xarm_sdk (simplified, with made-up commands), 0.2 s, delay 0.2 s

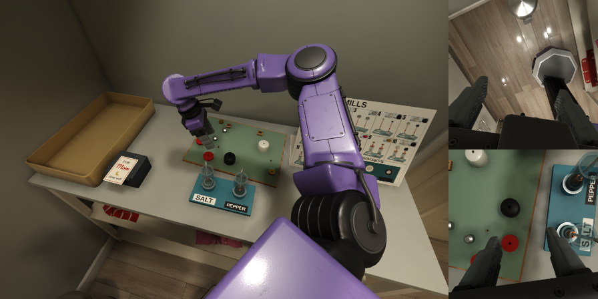R 490 -345 184, -25 -28 -93, -75 66 0, 61. L 363 434 458, 0 0 -100, 0 -100 0, 94. Base. Head -43 50. Camera 106 -53 684, 47 -45 -76, -69 -73 0
right.set_servo_cartesian([490.2, -345.1, 184.1, 179.7, -22.1, -131.5])
right.set_gripper_position(551)
left.set_servo_cartesian([363.4, 433.7, 458.0, -180.0, -0.1, 0.0])
left.set_gripper_position(850)
base.move(0.0, 0.0, 0.0)
head.move(-43.3, 49.5)

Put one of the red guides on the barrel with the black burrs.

right.set_servo_cartesian([534.2, -364.5, 82.5, 179.8, -20.2, -131.7])
left.set_servo_cartesian([363.7, 434.0, 457.7, -180.0, 0.0, 0.0])
base.move(-0.1, 0.0, 0.0)
